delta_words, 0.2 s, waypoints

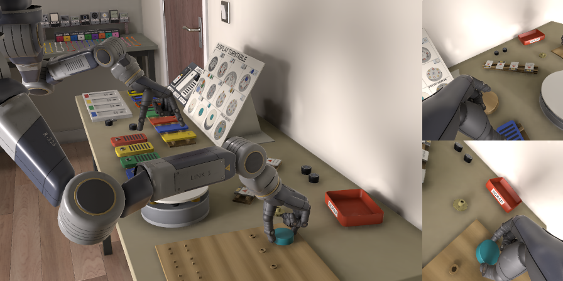R 142 573 921, 0 100 0, 87 0 49, 26, tips 15 18 124, 15 74 125, 6 44 73, -10 40 65, -21 39 58. L -142 444 1269, 9 94 -33, -96 0 -26, 71, tips 15 12 123, 15 -103 125, 6 -44 75, -10 -41 66, -21 -40 59. Base. Camera 596, -1 36 93, 100 2 0

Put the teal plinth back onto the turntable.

R up 9 close 16t501514497i502485497m500500497r500500497l500500499 L right 0 open 1t501499500i500498499m500500500r500500499l500500500 B500500500
